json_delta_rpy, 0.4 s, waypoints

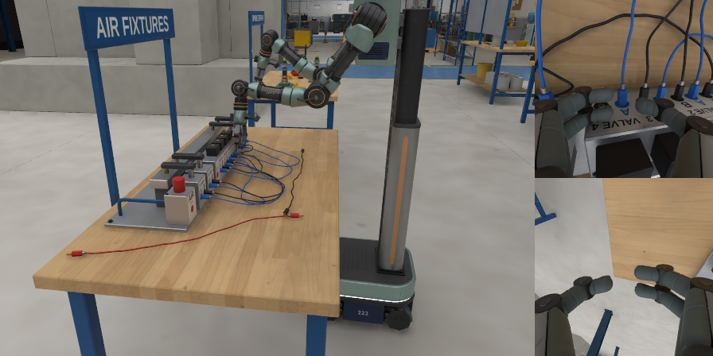R 599 -248 261, 32 -24 -92, -9 96 -28, 23, tips 0 -21 130, 12 19 131, -12 20 131. L 564 248 71, 0 24 -97, -5 97 24, 23, tips 0 21 130, 12 -19 131, -12 -19 130. Base. Camera 97 1858 584, 20 -91 -37, -98 -21 -1

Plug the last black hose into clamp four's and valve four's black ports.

{"right": {"position": {"x": -0.4, "y": 0.2, "z": 0.2}, "thumb": {"thumb_x": 0.0, "thumb_y": 0.1, "thumb_z": 0.0}, "index": {"index_x": 0.0, "index_y": -0.2, "index_z": -0.1}}, "left": {"position": {"x": -10.9, "y": -1.5, "z": 20.0}, "rotation": {"roll": 0.0, "pitch": 0.1, "yaw": 0.1}, "grip": 0.19, "thumb": {"thumb_x": 0.0, "thumb_y": -0.1, "thumb_z": 0.0}, "index": {"index_x": 0.0, "index_y": -0.1, "index_z": -0.1}, "middle": {"middle_x": 0.0, "middle_y": -0.2, "middle_z": -0.2}}, "base": {"forward": 0.0, "left": -0.1, "turn_left": 0.0}}
